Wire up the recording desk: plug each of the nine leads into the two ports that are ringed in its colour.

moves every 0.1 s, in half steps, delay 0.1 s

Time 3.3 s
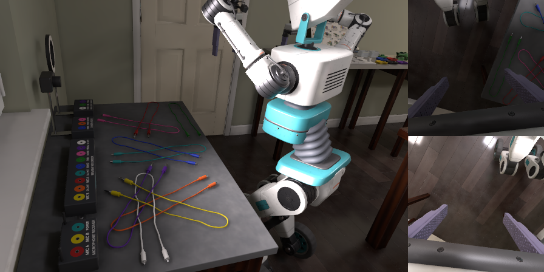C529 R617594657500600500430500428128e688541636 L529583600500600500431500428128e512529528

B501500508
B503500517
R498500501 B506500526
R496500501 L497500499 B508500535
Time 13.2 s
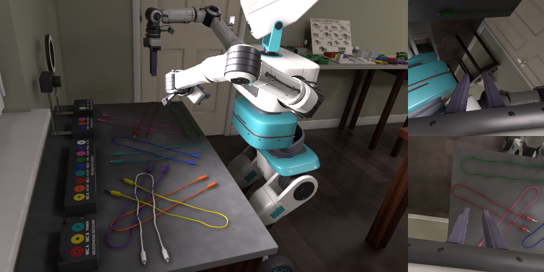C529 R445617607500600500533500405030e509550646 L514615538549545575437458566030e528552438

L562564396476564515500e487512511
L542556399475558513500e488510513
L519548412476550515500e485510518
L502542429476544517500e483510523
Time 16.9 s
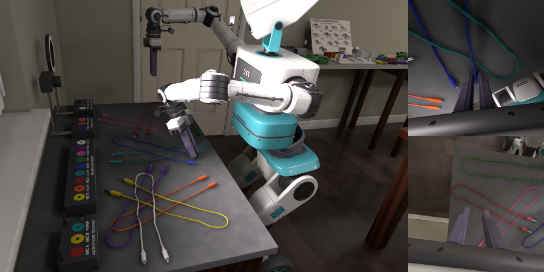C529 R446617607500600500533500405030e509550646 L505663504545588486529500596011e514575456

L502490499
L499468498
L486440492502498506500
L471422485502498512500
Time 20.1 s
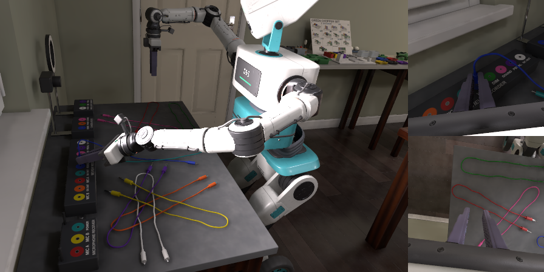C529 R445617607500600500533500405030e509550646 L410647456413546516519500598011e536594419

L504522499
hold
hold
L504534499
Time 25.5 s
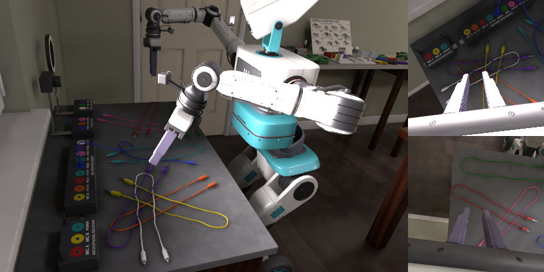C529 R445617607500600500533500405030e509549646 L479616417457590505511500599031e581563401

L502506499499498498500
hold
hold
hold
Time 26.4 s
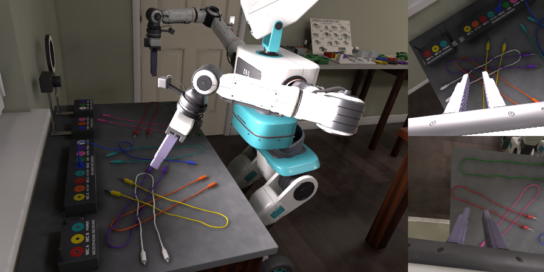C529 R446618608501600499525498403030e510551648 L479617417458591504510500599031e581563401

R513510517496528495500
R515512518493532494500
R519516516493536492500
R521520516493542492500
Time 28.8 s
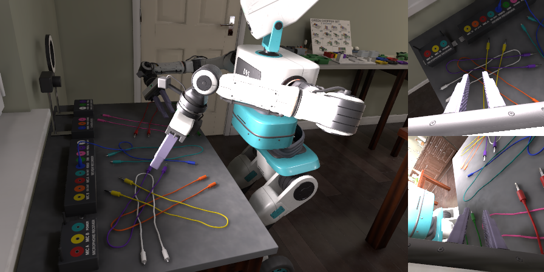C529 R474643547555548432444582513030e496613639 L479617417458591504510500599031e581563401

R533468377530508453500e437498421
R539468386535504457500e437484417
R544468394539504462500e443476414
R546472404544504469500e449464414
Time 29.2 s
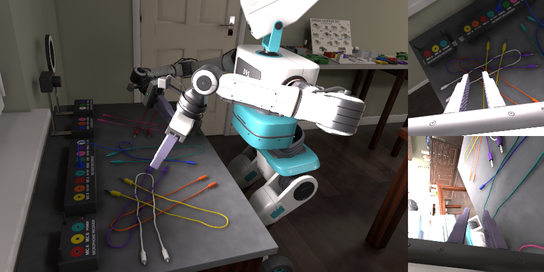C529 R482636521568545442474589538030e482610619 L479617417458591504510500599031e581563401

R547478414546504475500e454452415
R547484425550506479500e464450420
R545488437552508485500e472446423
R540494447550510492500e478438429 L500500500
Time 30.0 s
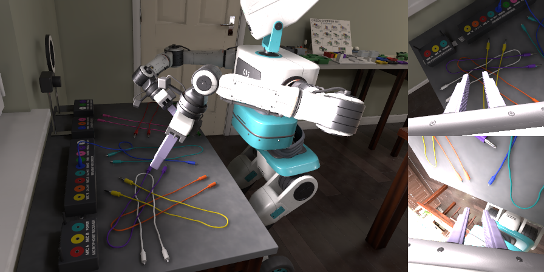C529 R500633495571565473498540592030e471585586 L479617417458591504510500599031e581564401

R512508481537516508500e506446453
R507512485533518509500e508450459
R504510488531518510500e510458464
R502506493525514510500e510462471
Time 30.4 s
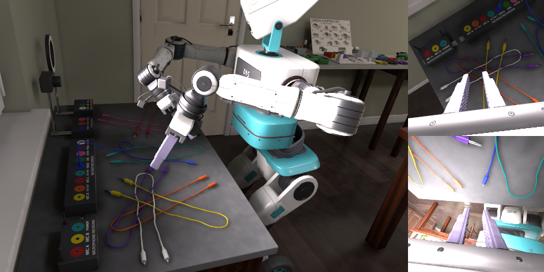C529 R502635492563576483509514599030e473575576 L479617417458591504510500599031e581563401

R500508496521512509500
R497506497518512508500
R497504497513508506500e509478484
R499504498508506504500
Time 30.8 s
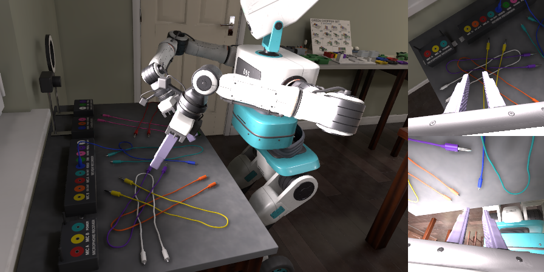C529 R501636491557581489517501598030e475569571 L479617417458591504510500599031e581564401

R499502498
hold
R500500500501500502500
hold
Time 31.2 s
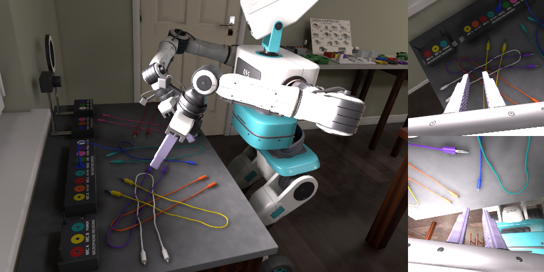C529 R501637491556582489519500598030e476568570 L479617417458591504510500599031e581564401

R500498500500500500500
R500504500
R498522501500498500500
R498542501500496500500
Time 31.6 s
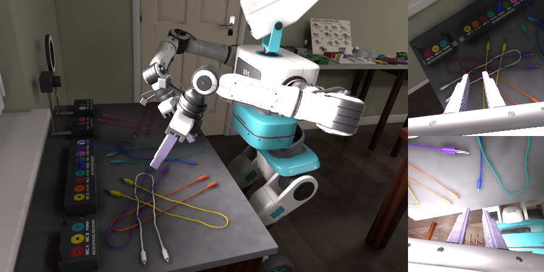C529 R501639491556582490518500598030e475569570 L479617417458591504510500599031e581564401

R497554499499496498500
R496560500499494498500
R498560501
R498558501500498500500
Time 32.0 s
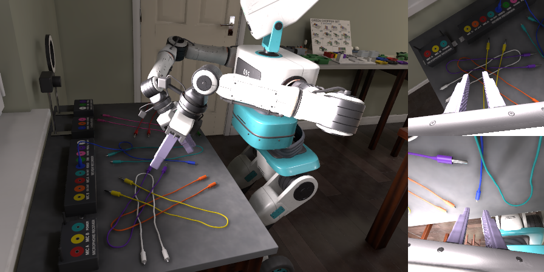C529 R501651491558581492515500599030e475577567 L479617417458591504510500599031e581564401

R500554500
R500548500
R500534500
R499520498
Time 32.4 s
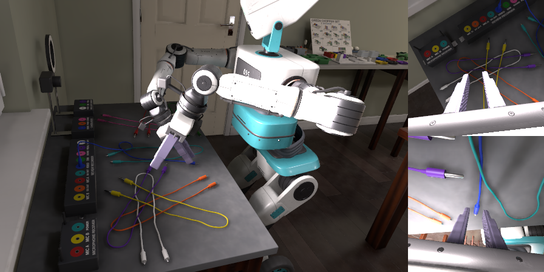C529 R501662491558581492514500599030e475583566 L479617417458591504510500599031e581564401

R497510499
hold
R501500502
R501500502501500502470
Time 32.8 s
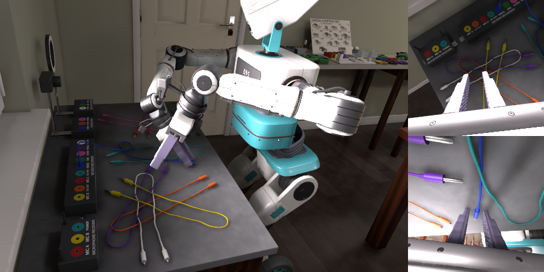C529 R501663491557581492514500599030e475583566 L479617417458591504510500599031e581564401

hold
R500500500500500500500
hold
hold
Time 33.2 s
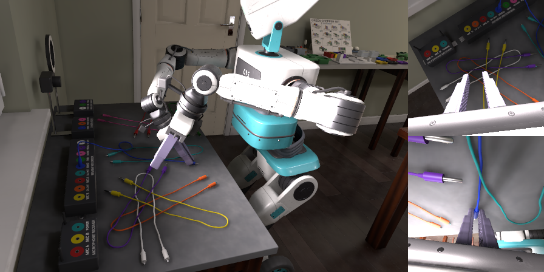C529 R501663491557582492514500599011e475583566 L479617417458591504510500599031e581564401

hold
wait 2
R500480500
R498458501
R484440504500498504500
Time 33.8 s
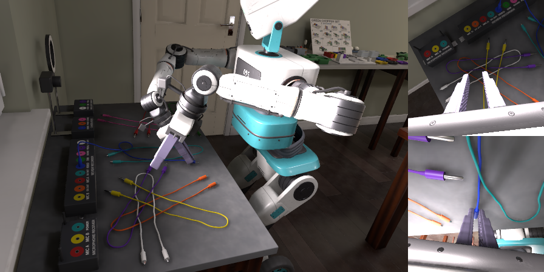C529 R500658491557582492514500599011e475581567 L479617417458591504510500599031e581564401

R467428510502494510500
R439422518504490522500
R412426526504486535500
R393436533503482544500
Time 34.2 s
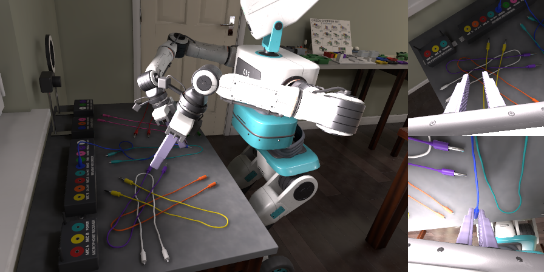C529 R487642494543590497507500600011e476567568 L479617417458591504510500599031e581564401

R381448535502478551500e517430513
R375458537500478553500e517436522
R372466539497478556500e514446531
R367474538495478557500
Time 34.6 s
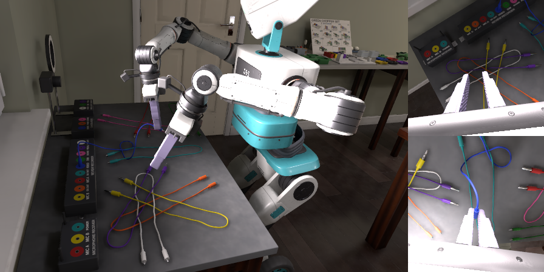C529 R460632503504600500490500600011e480554573 L479617417458591504510500599031e581563401

R365478539493478556500
R367484538488476555500
R369490538486476554500
R369496538483478553500
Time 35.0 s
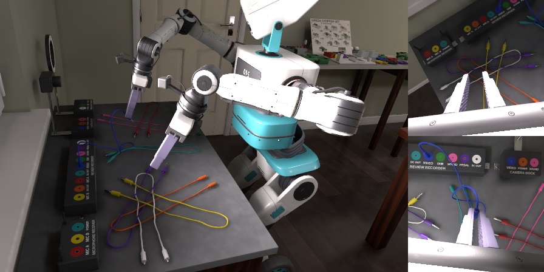C529 R430628511464593489472500596011e480550587 L479617417458591504510500599031e581564401

R370502535483480551500
R374510534482480549500e486544573
R380518532481480546500e480574573
R391530529480484539500e482584562
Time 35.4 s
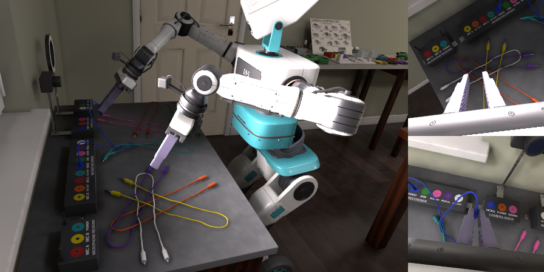C529 R402630519437571470457500590011e477559603 L479617417458591504510500599031e581564401

R409540525483488530500e487576539
R440548516490492519500
R463552509
R482542502499500503500
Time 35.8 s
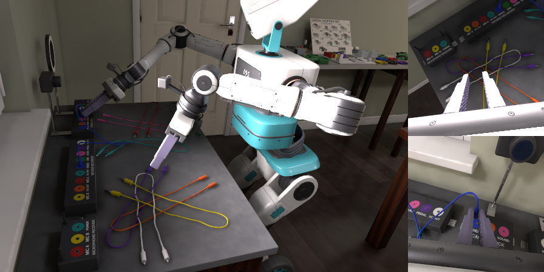C529 R388640523429559460451500587011e474573607 L479617417458591504510500599031e581564401

R494530500
R498514501
R500506500
hold
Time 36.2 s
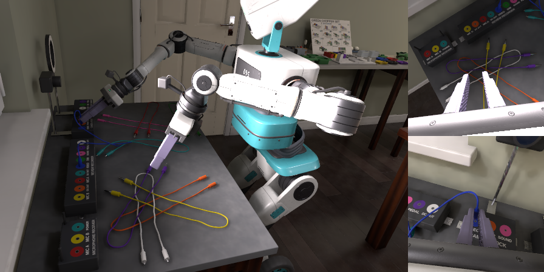C529 R387644523429558460451500587011e474576607 L479617417458591504510500599031e581564401

hold
R499506503
R498512505
R500516504
R501518502
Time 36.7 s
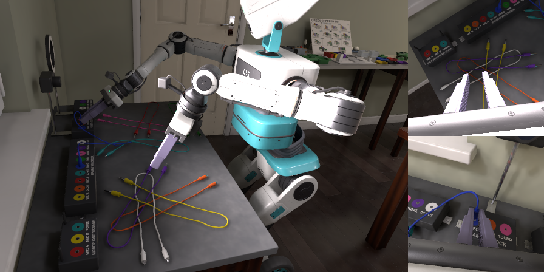C529 R387646523429558460451500587011e474577607 L479617417458591504510500599031e581564401

R501520502
R501522504
R501520504
R503516503
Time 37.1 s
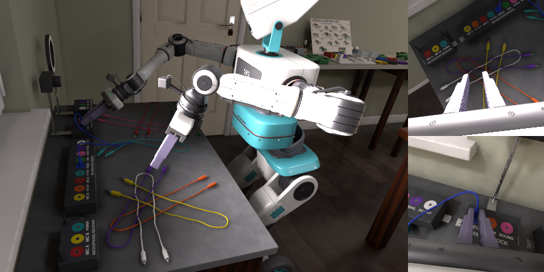C529 R387648523428557460451500587011e474580608 L479616417458591504510500599031e581563401

R503516503501502497500
hold
hold
R503536503e497510491
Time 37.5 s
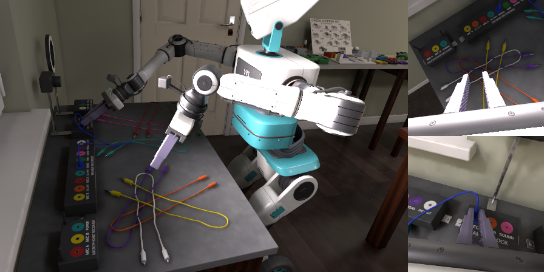C529 R387648523428556460451500587011e474580608 L479617417458591504510500599031e581564401

R503554503e497524491
R503554503e496522489
R504542505
R503524503
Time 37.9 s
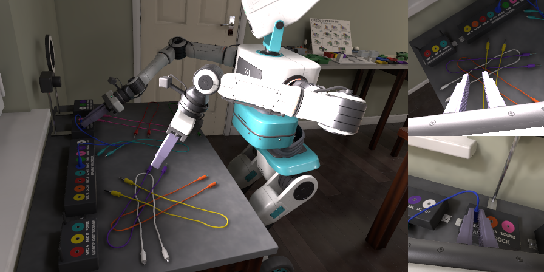C529 R387650523426554459451500587011e473583608 L479616417458590504510500599031e581563401

R503508501
R502498499
R500492500
R500496500
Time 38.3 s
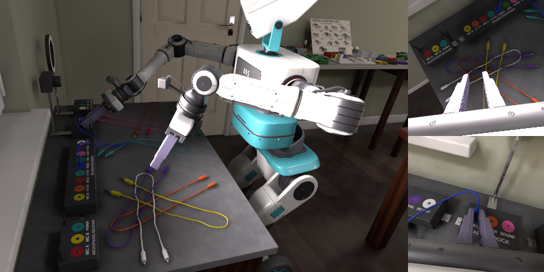C529 R387650523429558461451500587011e473580607 L479617417458591504510500599031e581563401

R500502500
hold
hold
hold
hold
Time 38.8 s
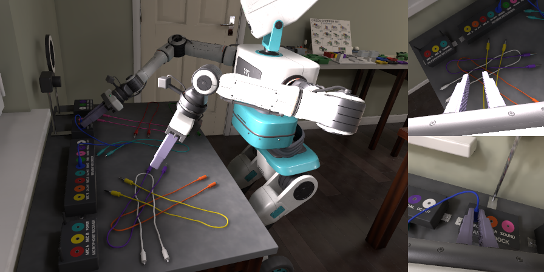C529 R387650523429558460451500587011e473580607 L479617417458591504510500599031e581563401

R500504500
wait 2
R500498500
R500492500
hold
R500490500
hold
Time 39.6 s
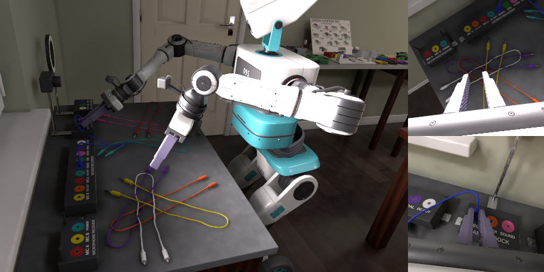C529 R387650523429558461452500587011e473580607 L479617417458591504510500599031e581563401

hold
R500502500e499502498
R501512502e499506498
R501510502
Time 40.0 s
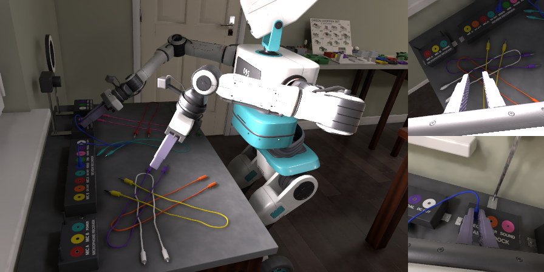C529 R387650523429558460451500587011e473580606 L479616417458591504510500599031e581563401

R501508502
hold
hold
R500506500500500500510
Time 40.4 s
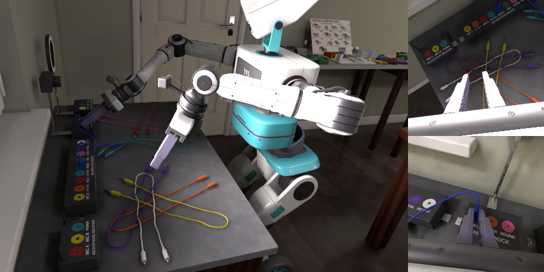C529 R387650523428557460451500587011e473580607 L479617417458591504510500599031e581563401

hold
hold
hold
R508496504501500497500 L501502508500498500485
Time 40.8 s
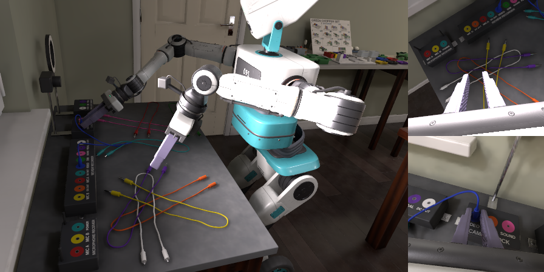C529 R387650523428557460451500587021e473580607 L479617417458591504510500599031e581563401

R519484510502500495500 L505504526499494498500
R528468519504500492500 L508508546498488494500
R541454525507500489500 L513514564499482492500
R551442534511498483500e523442540 L516520584500474489500
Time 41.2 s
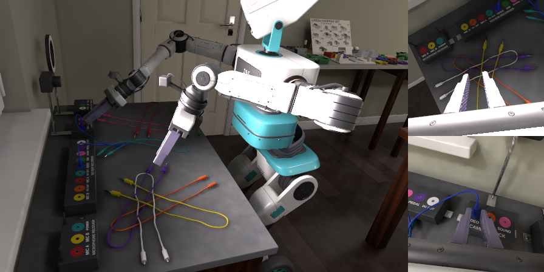C529 R393644527432562462451500587021e475573612 L480619427461592500501500600015e578561402

R560430546514496476500e530440547 L520522601501468487500
R564426557519494470509e536436544 L520524612503464484500
R566426563521490465500 L521528614505464485500
R564430570524488461500 L523532613505462485500e420456555
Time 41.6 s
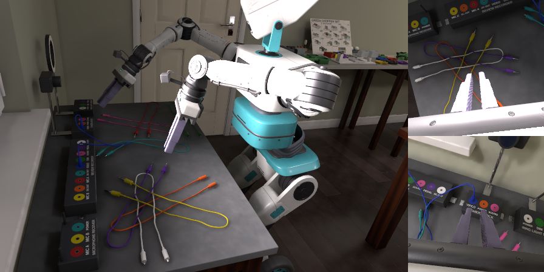C529 R406628539448579469448499585021e482560621 L485624450472596493475500597016e563552410

R563430577529484457500 L523530613505462485500e417460565
R562436582532482454500 L521532614508462486500e419472568
R561444584534482453500 L523536613510462486500e422484571
R555464580535482455500 L522538611510464486500e426492572
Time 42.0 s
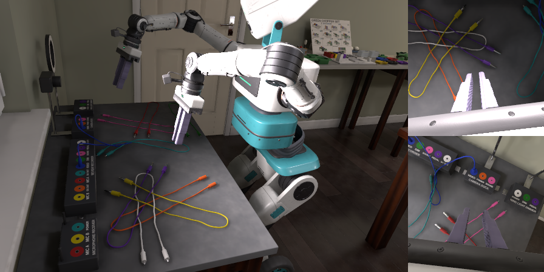C529 R420614557480597484437499578030e485553621 L490632476486599490448501586016e544544426

R545492571531484463500 L520538612510464488500e433500572
R529516551523488475500 L520544612511464490500
R514530527512494487500 L522550611511466490500
R504528511 L519552597512470491500
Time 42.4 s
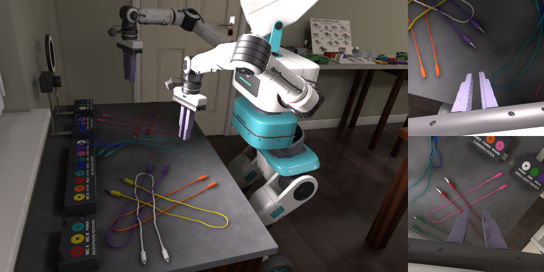C529 R427615568500600500430500572030e484553617 L494642501497600495427501569016e529546442

L514552578509476495500
L511548553506484498500
L505540530504494499500
L500526513
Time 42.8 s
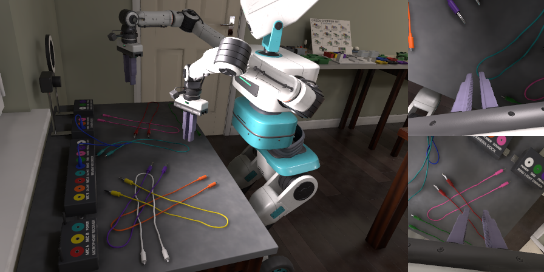C529 R427617569500600500430500572030e483553617 L496652513500600499419501559016e522551452

hold
L500500500
hold
L500500500
hold
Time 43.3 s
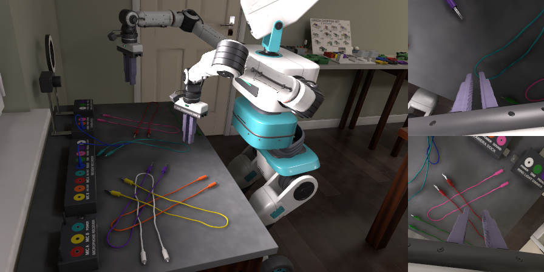C529 R427617569500600500430500572030e483553617 L496653514500600499419500559016e522552452

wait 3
L501518497
L500536496
L500544496
R500498500 L499542498
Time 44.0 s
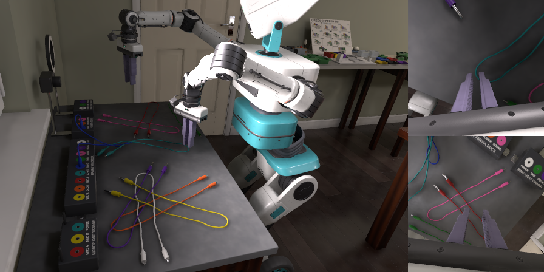C529 R427617568500600500430500572030e483553617 L497660513500600499419501559016e520555453

L499530498
L500518500
L500508500
hold
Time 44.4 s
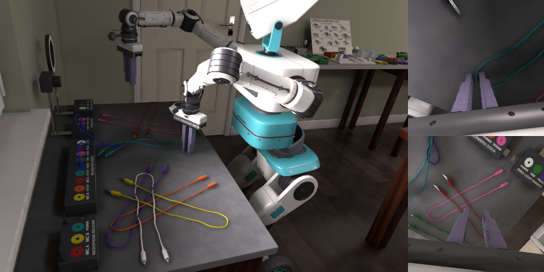C529 R427617569500600500430500572030e483553617 L497664513500600500420500559016e519558453

hold
L500502500500498500485
hold
L499502498500500500500
hold
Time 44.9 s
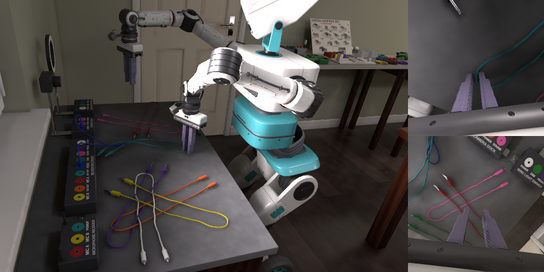C529 R427617568500600500430500572030e483553617 L497664513500600500419500559016e519558453

hold
hold
hold
hold
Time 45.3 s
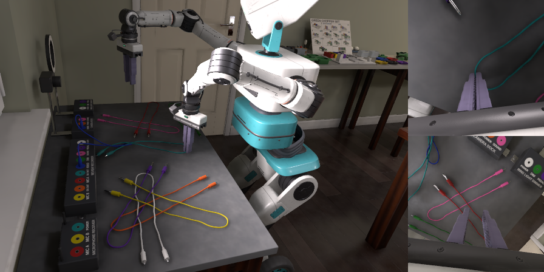C529 R427617569500600500430500572030e483553617 L496664513500600500419500559003e519558453

L500470500
L500434500
L496402500501500502500
L493384498501500504500
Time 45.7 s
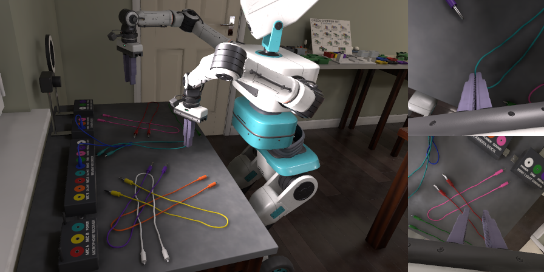C529 R427617569500600500430500572030e483553617 L496651513499600500419499559003e523551450

L490374497505500507500
L488374496506500511500e550444473
L485376495507500514500e553446476
L485378495506500517500e552456474
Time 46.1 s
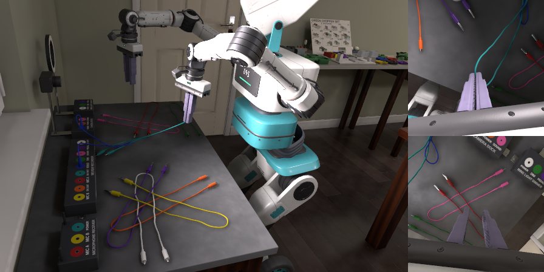C529 R427617568500600500430500572030e483553617 L493623512491599504420490559003e534539444

L488386496506502517500e547466476
L488396496507502514500e542472480
L490408497507500512500
L490420497504500511500
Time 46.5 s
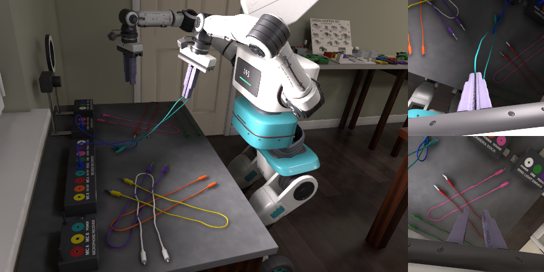C529 R427617568500600500430500572030e483553617 L491600511479597510422477558003e544532440

L493432498503500509500
L496442500503500508500
L497454499502500506500
L497464499501500504500
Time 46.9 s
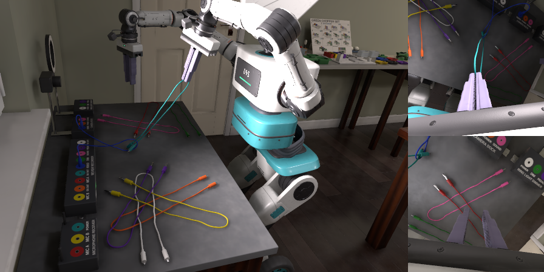C529 R427617569500600500430500572030e483553617 L490587511473596512424471558003e548529439

L497470499
L498472501501500502500
L498468501501500504500
L500460500
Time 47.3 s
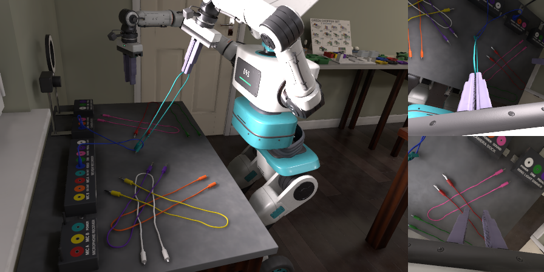C529 R427617569500600500430500572030e483553617 L489580511471595512424469558003e549528440

L500450500503500501500
L500444500501500502500
L500448500
L500456500
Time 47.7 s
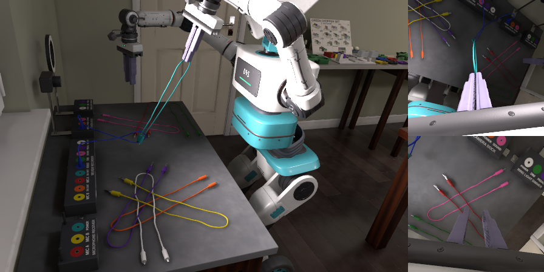C529 R427617569500600500430500572030e483553617 L490568510470594513425468557003e551525442

L500466500
L500472500
L500472500
L500470500
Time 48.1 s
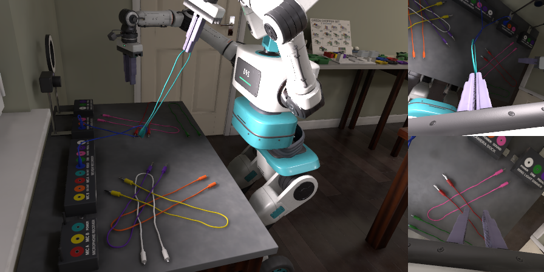C529 R427617569500600500430500572030e483553617 L490561510470595513425468557003e551524445

L500460500
L500454500
L500470500
hold
